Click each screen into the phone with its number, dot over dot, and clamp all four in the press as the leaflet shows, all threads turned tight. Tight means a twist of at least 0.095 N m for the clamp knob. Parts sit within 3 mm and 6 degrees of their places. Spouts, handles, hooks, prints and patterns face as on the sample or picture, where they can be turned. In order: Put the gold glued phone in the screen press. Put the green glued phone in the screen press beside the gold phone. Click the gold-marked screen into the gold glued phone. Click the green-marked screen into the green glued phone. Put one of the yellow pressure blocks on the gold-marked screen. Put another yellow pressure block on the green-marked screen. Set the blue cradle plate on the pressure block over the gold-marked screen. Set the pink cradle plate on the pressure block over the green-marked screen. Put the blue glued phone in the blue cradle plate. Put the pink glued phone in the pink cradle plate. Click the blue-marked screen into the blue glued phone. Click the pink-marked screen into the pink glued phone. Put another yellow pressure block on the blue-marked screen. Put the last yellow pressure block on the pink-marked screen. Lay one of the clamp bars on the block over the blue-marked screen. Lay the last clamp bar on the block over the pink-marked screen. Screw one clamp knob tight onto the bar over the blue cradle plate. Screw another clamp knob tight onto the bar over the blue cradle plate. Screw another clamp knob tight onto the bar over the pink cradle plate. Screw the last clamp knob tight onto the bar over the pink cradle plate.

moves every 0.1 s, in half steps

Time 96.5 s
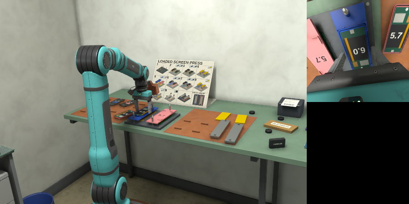C518 R475660690500600500415500553078

R496484499500494500500
R494472500500488500500
R490466503500476500500
R488470504500466500500
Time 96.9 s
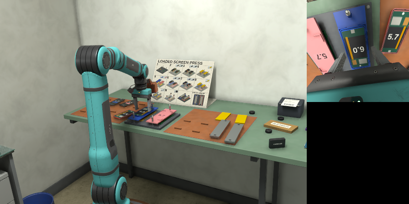C518 R474657690500600500412500548078

R485478506500458500500
R485484506500456500500
R485488506500456500500
R485490506500456500500
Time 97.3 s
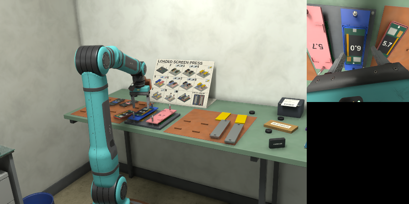C518 R472654691500600500403500523078

R485492506500456500500
R484492505500456500500
R483494507500454500500
R483494507502454501500
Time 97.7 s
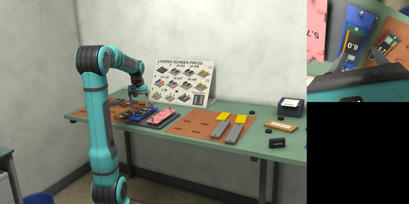C518 R469653692500600500400500496078

R485496506502456501500
R485496506500456500500
R485496506500456500500
R485496507500456500500
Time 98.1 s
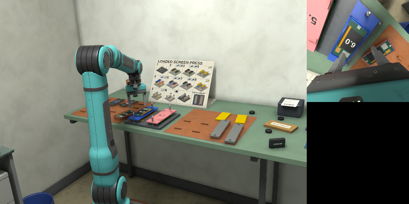C518 R467653694501600500405501469078

R485496506499456502500
R485496506499456502500
R485498506500456500500
R485498506500456500500
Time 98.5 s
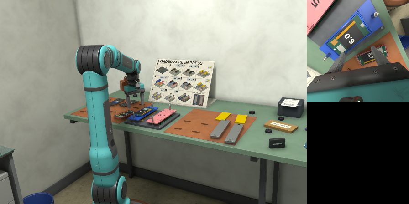C518 R464652695500600500417500444078

R484498505500456500500
R484498505500456500500
R484500505500456500500
R485500506500456500500
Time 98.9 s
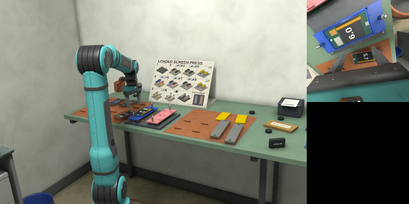C518 R461652696501600500435500424078

R485500506500456500500
R485498506500456500500
R485498506499456502500
R485498506499456502500
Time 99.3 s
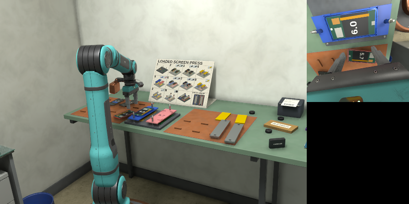C518 R459653698501600500458500409078

R485500506500456500500
R484500505500456500500
R484500505500454500500
R485500506500454500500
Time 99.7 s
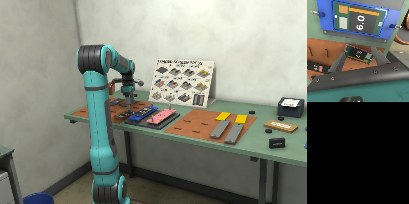C518 R456653699500600500485500401078

R485500506500456500500
R485500506500456500500
R485500507500456500500
R485500506500456500500
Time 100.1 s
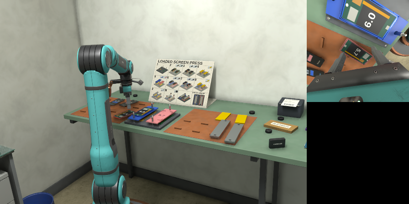C518 R453653700501600500512500401078

R485498506499456502500
R485498506499456502500
R485500506500456500500
R485500506502456501500
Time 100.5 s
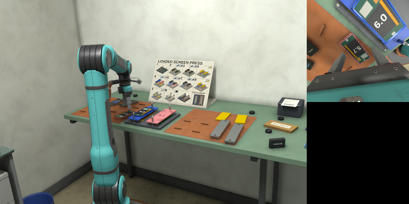C518 R451654702500600500539500408078

R484500505502456501500
R485500506500456500500
R485502506500458500500
R487504506500462500500
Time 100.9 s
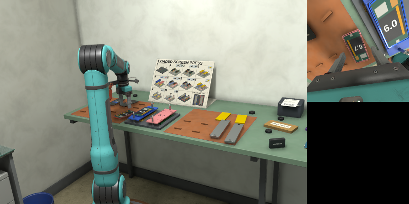C518 R448654703500600500562500422078

R490502503500474500500
hold
R499498497500496500500
hold
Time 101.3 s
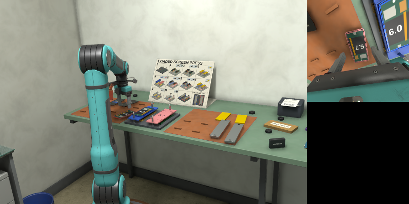C518 R447655703500600500571500429078

hold
R497508497500500500497
R496522494
R492534491
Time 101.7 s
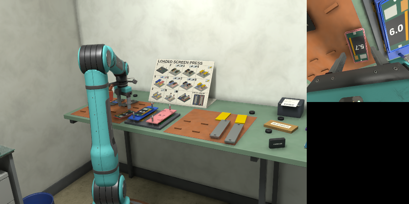C518 R447656703500600500571500429075

R492538491
R494536492
R498532495
R499528496
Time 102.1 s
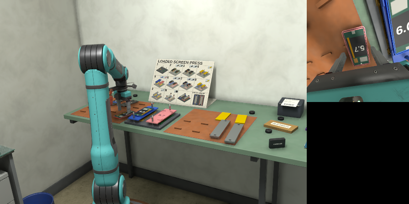C518 R446663702500600500571500429075

R501524498
hold
hold
hold
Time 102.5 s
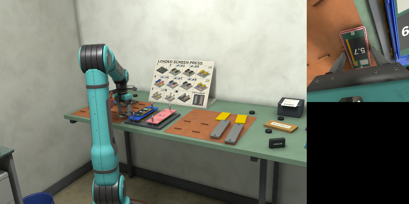C518 R446666702500600500571500429075

R499498497
hold
R501498498500500500485
R501498498
hold
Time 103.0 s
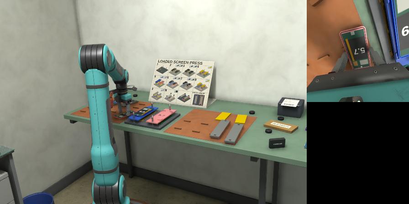C518 R446666702500600500571500429064

hold
hold
R501498498500500500495
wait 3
R501480498500502500500
R503460497500506500500
R511440493500516500500
R518436489500528500500
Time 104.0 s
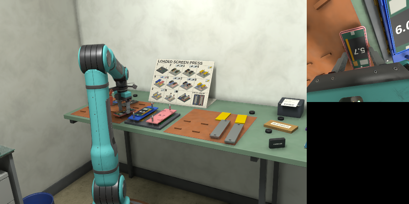C518 R446661701500600500568500427064

R526446486500538500500
R529460484502542501500
R529474483500544500500
R529482483500544500500
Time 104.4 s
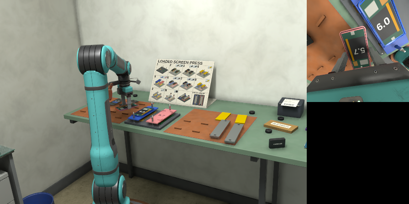C518 R451654699500600500549500413064

R529488483500544500500
R531492483501544498500
R532494481501546498500
R529496483501546498500
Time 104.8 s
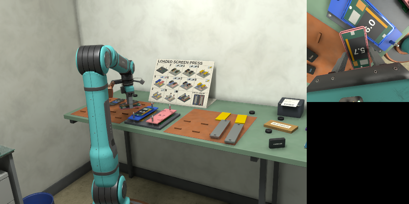C518 R456652696500600500523500403064

R531498483500546500500
R531498483500544500500
R531500483500544500500
R530500481500546500500
